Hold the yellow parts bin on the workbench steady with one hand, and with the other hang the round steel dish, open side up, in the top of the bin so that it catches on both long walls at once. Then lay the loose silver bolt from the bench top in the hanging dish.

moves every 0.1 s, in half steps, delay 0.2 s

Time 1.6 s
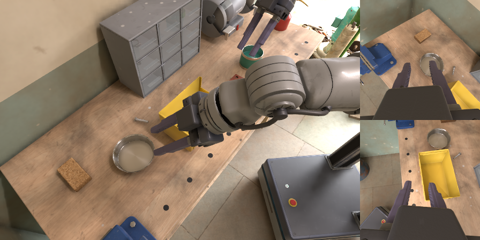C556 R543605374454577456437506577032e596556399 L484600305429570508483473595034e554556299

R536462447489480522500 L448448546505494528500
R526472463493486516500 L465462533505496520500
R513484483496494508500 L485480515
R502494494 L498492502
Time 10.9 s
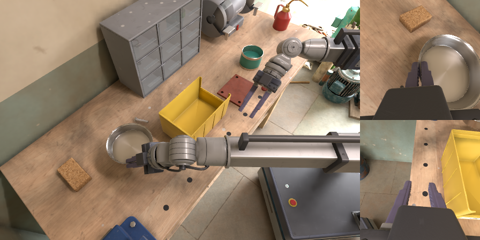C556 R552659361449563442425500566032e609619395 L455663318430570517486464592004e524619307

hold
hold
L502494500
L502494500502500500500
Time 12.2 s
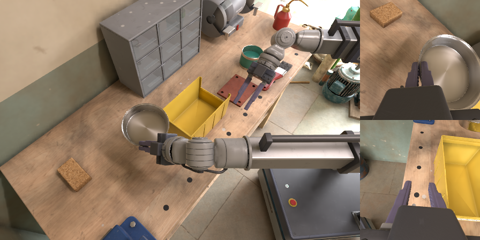C556 R546655366449562440423499564032e603615400 L467653330432560542508449585004e535615304

R475496521 L587488582508534502500
R477496517 L585496578502532500500
R479498515 L579500573500530498500
R481498513500500498500 L571500563500526498500
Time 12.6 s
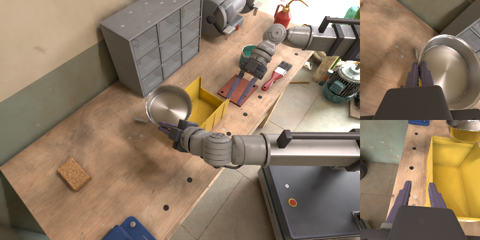C556 R540654371449561439423499564032e597616405 L483649345442553562528442577004e545616306

R484500511 L558498553502522498500
R486500509 L543498536502516500500
L523496517
L508496504
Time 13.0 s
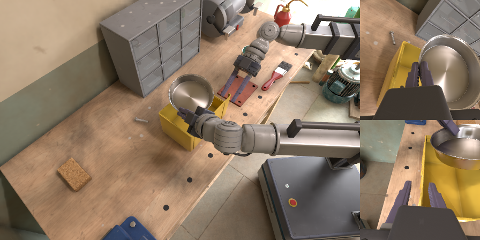C556 R536654374450561439423500564032e593615407 L497650359455554571541443571004e551615313

L502494500502500498500
L500496500
hold
hold
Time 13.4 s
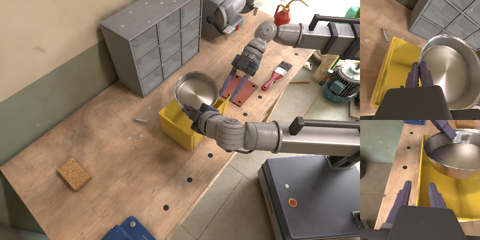C556 R535654374449561439423500564032e592616408 L500650361457554573544442569004e552616314

hold
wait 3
R496514492508500492500
R493530484517500487500
R493540486521502483500
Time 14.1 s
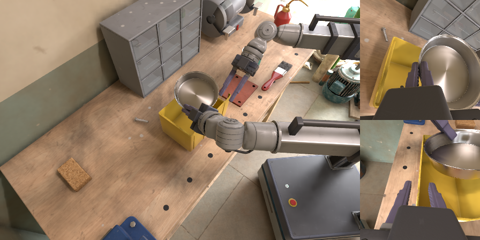C556 R535655374450562439423500564032e592616408 L500650361457554573544442569004e552616314

R496538492521502483500
R498532496519500485500
R500524498517500487500
R502512498
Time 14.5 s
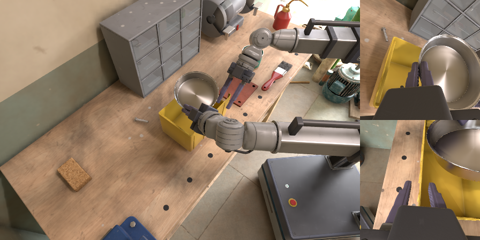C556 R534663372457574449424500565032e586616402 L500650361457554573544442569004e552616314

hold
R502498500
hold
hold
R502496500500500500468
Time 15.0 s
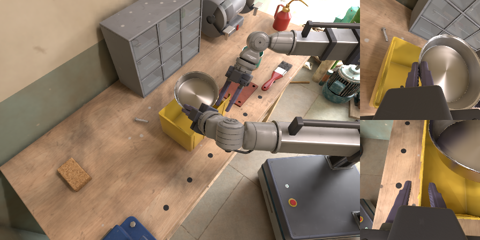C556 R533665372460579453424500565032e584616399 L500650361457554573544442569004e552616314

hold
hold
hold
hold
hold
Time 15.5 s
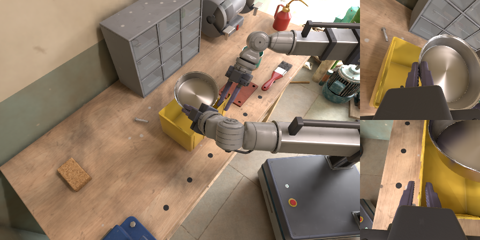C556 R534665372460579453424500565016e584616399 L500650361457554573544442569004e552616314

hold
hold
hold
hold
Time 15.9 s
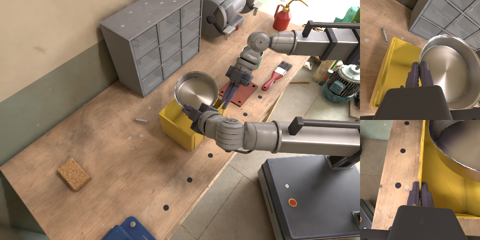C556 R534665372459579454424499565003e584616399 L500650361457554573544442569004e552616314

L504510496492500500500
L504522492484502499500
L504528492480502499500
L502526492480500499500
L502522494482500499500
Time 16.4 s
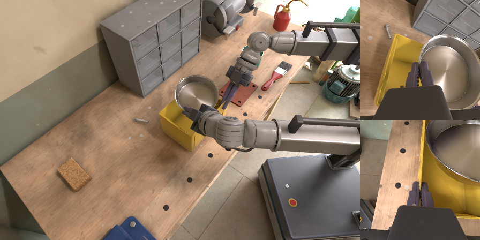C556 R534665372459579454424499565003e584616399 L500653360458559569545448573004e552616315

L502518494484500499500
L502516496486500497500
L502512496488500497500
L502508498492500500500
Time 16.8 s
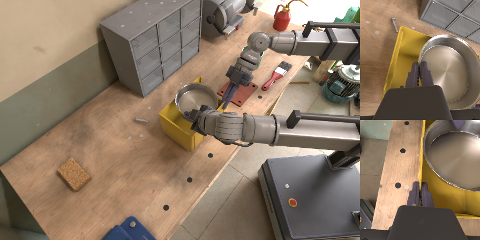C556 R534665372459579454424499565003e584616399 L500658359458568560545458579004e552616319

L502506498494500500500
L502502498496500500500
hold
hold
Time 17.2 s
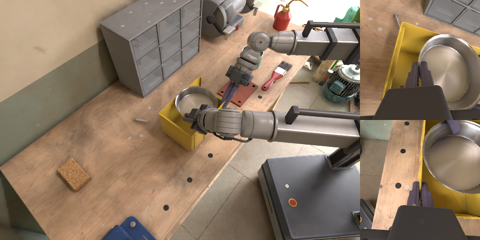C556 R534665372459579454424499565003e584616399 L500661359458572555544463582004e552616321

hold
L502498500500500500528
hold
hold
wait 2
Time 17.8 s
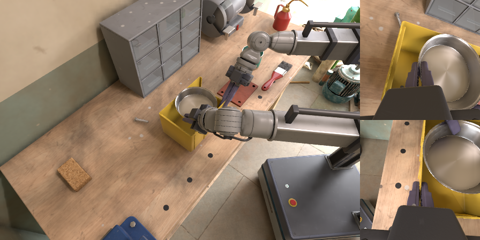C556 R534665372459579453424499565003e584616399 L500661359458573554544464582009e552616322

hold
hold
hold
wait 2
R502500498500500498533 L502494496500500502500
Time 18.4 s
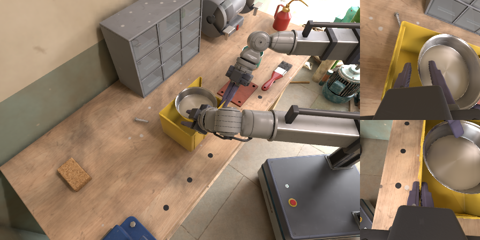C556 R534665372459579453424499565003e584616399 L500661359458572555544463582032e552616322

L504492494502502506500
L506488492502502508500
L506488492502500508500
L506488490502500508500
L506486490502500510500
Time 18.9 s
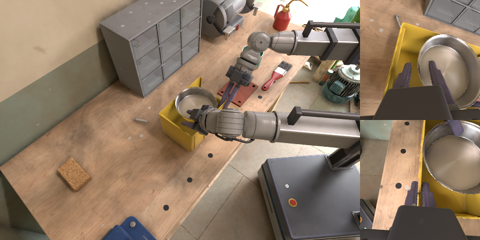C556 R534665372460579454424499565013e584616399 L501660358456571556546464581032e553616321

L508484490504502510500
R502496500 L510482492504502510500
R504486504494502506500 L510482490501500512500
R506474506488504511500 L511482488501500514500
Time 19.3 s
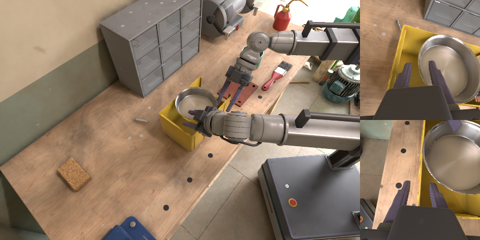C556 R534665372460579454424500565036e584616399 L502658356452567557548466581032e557616318

R508460510481508517500 L513480487499500514500
R500450508477510521500 L515482483499500514500
R472446509475516521500 L517482479499500514500
R438448509477520519500 L519484475497498514500
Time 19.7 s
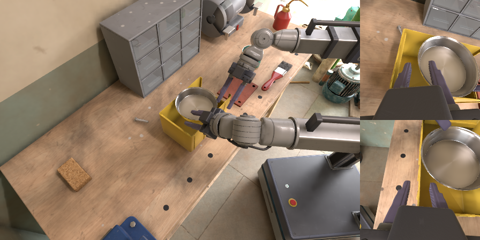C556 R534661373454572449426500567036e588616402 L504655354447562557551470580032e562616316

R407460510481520513500 L519488471495498512500
R392474507488518507500 L521492469494498510500
R384486505490516502500 L523498467492500508500
R384492505494516500500 L525502467490498506500
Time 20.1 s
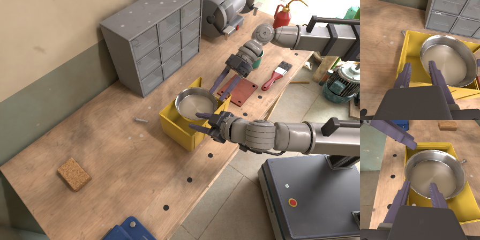C556 R524652375439557446434502576036e587616405 L508652349440558556553476581032e570616313

R386498507496514498500 L525504467490498504500
R386504509500514494500 L527506467488498503500
R386514509502514490500 L525506469488498503500
R390524507507514486500 L525506471490498502500
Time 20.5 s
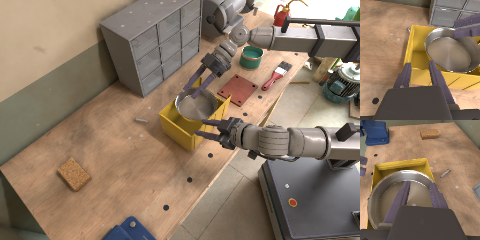C556 R500650376433555450443506582036e567616405 L512652343437558552553484583032e577616309

R398536504511512480500 L523506473492498502500
R406546500515510475500 L521506475490498502500
R416552494519510471500 L519504477490498502500
R428552491521510471500 L519504479492498502500
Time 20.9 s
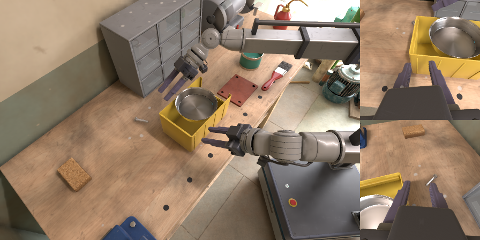C556 R477655378435563458451508587036e543616402 L517654337436561546552491585032e583616307

R440546489521510471500 L519502479494498502500
R448540490519508473500 L519502481492498502500
R458530492517508477500 L517502483
R468522493515506483500 L513502487494498500500
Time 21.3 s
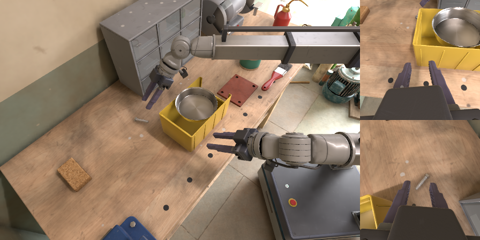C556 R462666376447580472459505591036e520616393 L521655332434563542551496586032e587616306

R482510495508504490500 L508500490
R494502498
hold
hold
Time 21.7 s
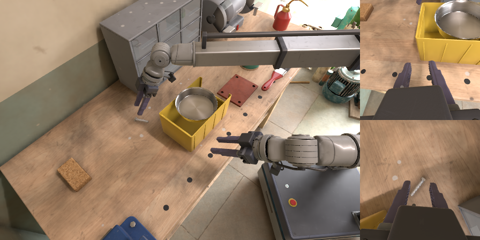C556 R454671375457588482463501593036e507616387 L523656329434564539550500586032e590616305

hold
R502498498500498500506
R502498496
R502496496
R502496496502500502500 L502498500
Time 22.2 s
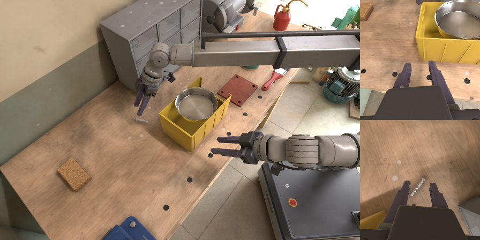C556 R454671375457589482462501593037e506616386 L523656329434564539550500586032e590616305

hold
hold
hold
hold
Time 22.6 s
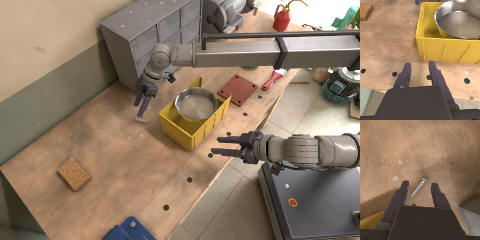C556 R455671374457588483462500593042e507616386 L523656329434564539550500586032e590616305

hold
R502502500 L502502500
R502514500e500518500 L502514500e500518500
R502532500e498534500 L502532500e500534500
R500546500e496544500 L500548500e498544502
R500556500e492548498 L500556500e496548502
R502558498e492548498 L502556500e496548502
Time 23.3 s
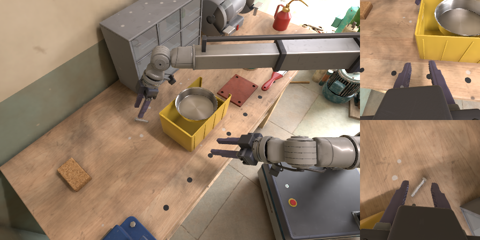C556 R455674374457588483462500593042e507619386 L523659329434564539550500586032e590619305

R502552498e498548498 L502550500e500548500
R502540500e506548502 L502540500e504548498
R502522500e506530504 Le504530498
R502506500e502510502 L502504498
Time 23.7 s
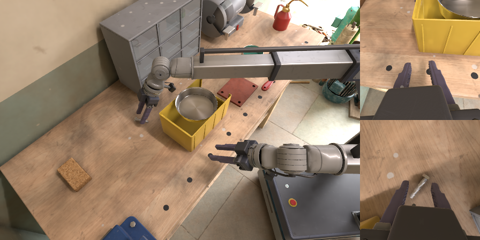C556 R455685374458589483462500593042e506629385 L523670330435565538550500586032e590629306

hold
hold
hold
R502496500500500500460
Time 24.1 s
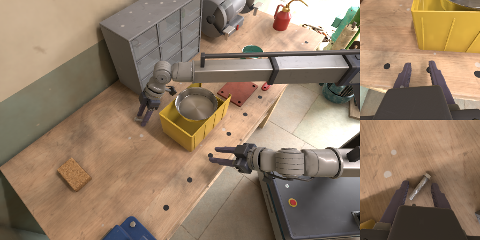C556 R455688374457588483462500593042e507633386 L523673329434564539550500586032e590633305

R502496500500500500460
R502496500500500500460
R502496500500500500461
hold
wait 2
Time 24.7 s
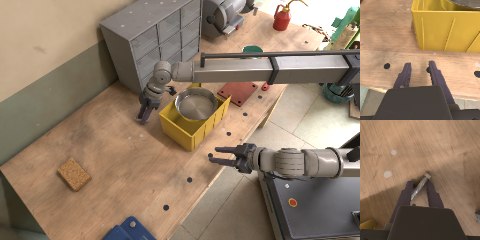C556 R455688374457588483462500593021e507633386 L523673329434564539550500586032e590633305

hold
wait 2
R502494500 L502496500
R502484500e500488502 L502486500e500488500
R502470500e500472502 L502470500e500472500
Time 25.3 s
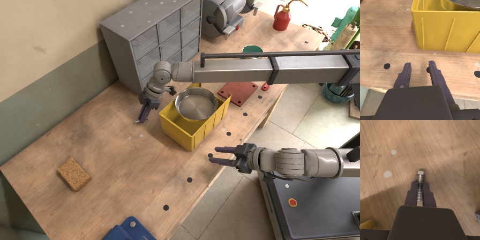C556 R455688374457588483462500593008e507633386 L523673329434564539550500586032e590633305

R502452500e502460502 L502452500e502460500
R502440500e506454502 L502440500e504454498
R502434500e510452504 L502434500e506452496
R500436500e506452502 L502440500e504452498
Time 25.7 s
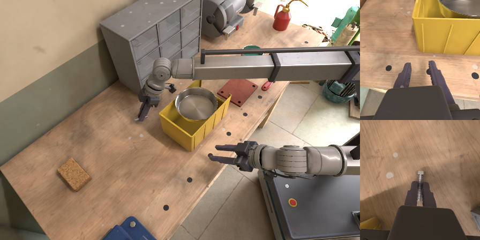C556 R455684374457588482462500593008e507628386 L523668329434564539550500586032e590628305

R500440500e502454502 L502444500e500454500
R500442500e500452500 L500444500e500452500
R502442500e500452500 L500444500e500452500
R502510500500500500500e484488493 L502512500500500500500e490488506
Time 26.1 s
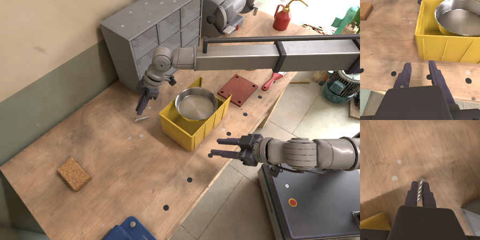C556 R455673374455587482462500593003e508618386 L523657329433563539550500586032e591618305

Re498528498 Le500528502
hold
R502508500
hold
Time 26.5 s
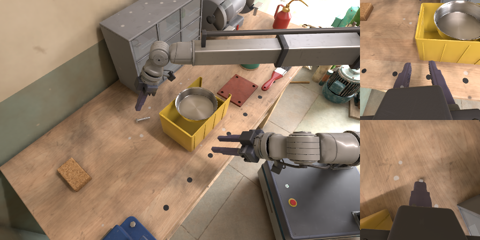C556 R454671374457589483462500593000e506615386 L523656330434565538550500586032e590615305

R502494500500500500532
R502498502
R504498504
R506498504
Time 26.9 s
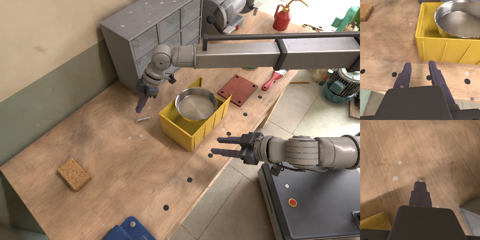C556 R455672374455588482462500593000e508617386 L523657330433563539550500586032e591617305

R506498504
R504498504500498500500
R504498502
hold
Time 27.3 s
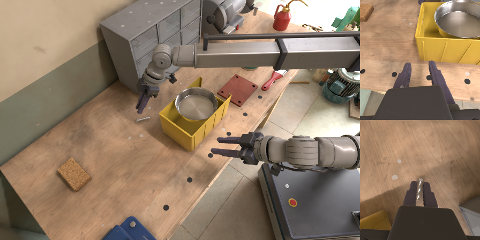C556 R455672375456588482462500593016e508617387 L523657330433563539550500586032e591617305

hold
hold
R502500500 L502500500
R502512500e502514500 L502512500e500514500
R500528500e500532500 L502528500e500532500
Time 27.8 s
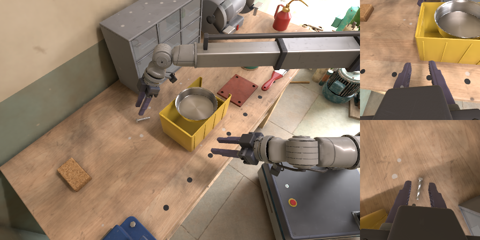C556 R456672375456588482461500592032e508617387 L523657330433563539550500586032e591617305

R500546500e496542500 L500546500e498542500
R500554500e494548498 L500554500e496548502
R502556500e496548498 L502556500e496548502
R502550500e500548500 L502550500e500548500
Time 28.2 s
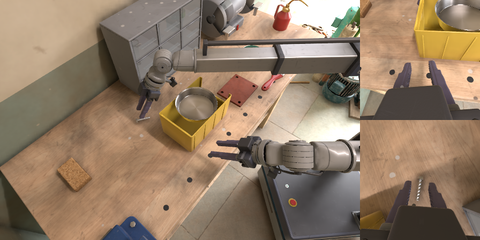C556 R455679375456588482461500592032e508622387 L523663330433563539550500586032e591622305

R502538500e506546502 L502538498e504546498
R502522500e506528502 L502520498e504528498
R502504500
hold
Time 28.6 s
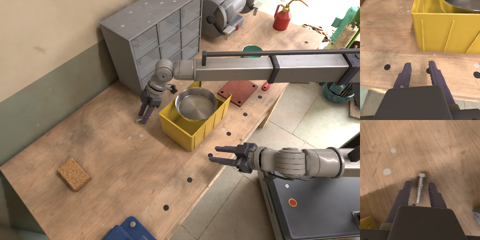C556 R455688375456588482461500592032e508632387 L523673329433563539550500586032e590632305

hold
hold
R502496500500500500468
hold
hold
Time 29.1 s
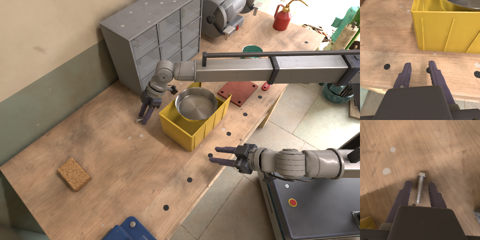C556 R455688375456588481461500592032e508633387 L523673329433563539550500586032e591633305

hold
hold
hold
hold
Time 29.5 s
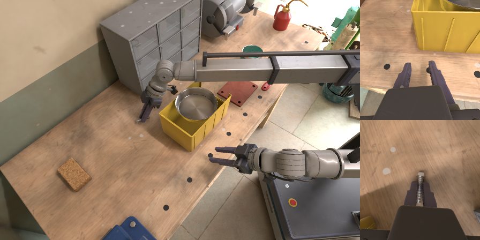C556 R456688375456588481461500592009e509633387 L524673329433563539550500586032e591633305

hold
R500494500 L502494500
R500484500e500486500 L502484500e500486500
R502468500e500470500 L500468500e500470500
R502452500e504458500 L502452500e502458500
R502438500e508452502 L502440500e504452498
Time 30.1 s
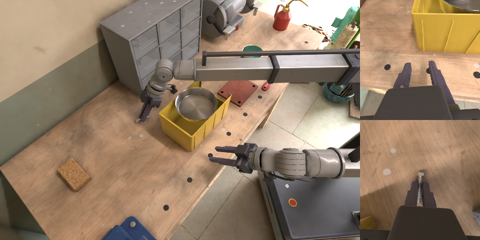C556 R455687375456588481461500592008e508632387 L523671329433563539550500586032e591632305

R502436500e510452502 L502438500e506452498
R502436500e508452502 L500438500e504452498
R502440500e504454500 L502442500e502454498
R502440500e502452500 L502444500e502452500
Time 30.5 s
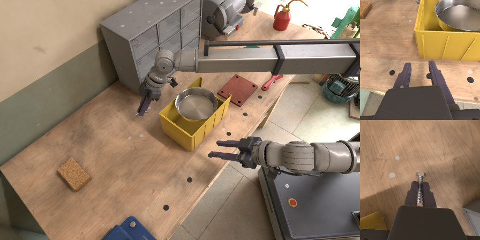C556 R456676375454587481461500592008e509623388 L523661330432562540550500586032e591623305

R502442500e500452500 L502444500e500452500
R502446500e498452498 L502448500e498452500
R502458500e492456496 L502460500e494456502
R500474498e494474496 L500478500e496474502
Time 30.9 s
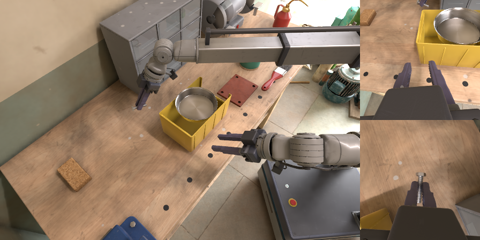C556 R456666376454587481461500592008e509613388 L523651330432562540550500586032e591613305

hold
hold
R502498500
hold
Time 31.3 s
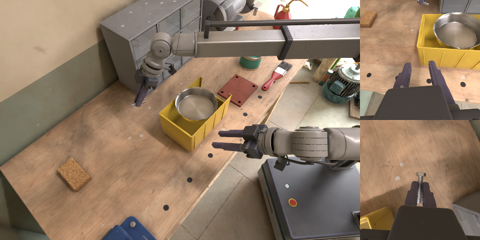C556 R455662375456588481462500592008e508607387 L523647330433563539550500586032e590607305

hold
R528484499495502512500
R556470498491506522500
R584456498489510530500
R592450496489512534500
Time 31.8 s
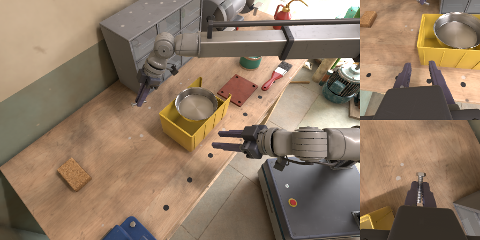C556 R458661375452585480462500593008e511607388 L523647330433563539550500586032e591607305

R596450492491514532500
R596456492491516526500
R594474492495516516500
R592492494498514504500
